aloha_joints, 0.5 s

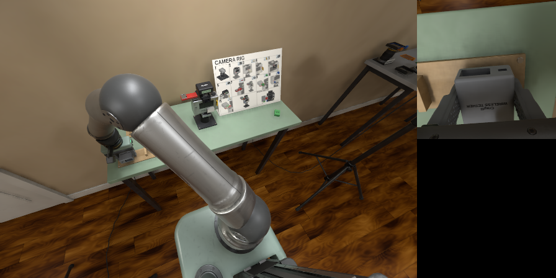R joints -40 40 0 96 -5 40 44, 482 357 26, 9 0 -100, 0 100 0, 58. Torso joints 462. Base. Camera 2 125 665, 55 -21 -81, -35 -94 0
[-0.697, 0.699, 0.004, 1.668, -0.086, 0.707, 0.766, 0.52, 0.462, 0.000, 0.000, 0.000]

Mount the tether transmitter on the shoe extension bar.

[-0.588, 0.538, 0.011, 1.736, -0.072, 0.791, 0.649, 0.43, 0.463, 0.000, 0.000, 0.000]
